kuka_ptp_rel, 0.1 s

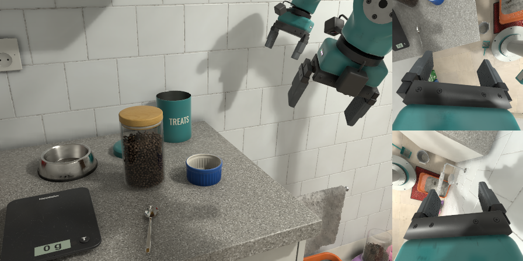R joints 3 14 91 -12 53 115, 612 -411 1175, 36 14 -92, 85 -46 26, 80. L joints -25 15 106 -15 44 125, 569 112 1176, 32 -29 -90, -95 -11 -30, 94. Camera 680 726 1374, 16 -91 -38, -99 -17 0

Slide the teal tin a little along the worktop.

R: PTP_REL {A1 -0.65, A2 1.99, A3 -1.90, A4 -0.08, A5 0.04, A6 2.99}
R: GRIP(66.2)
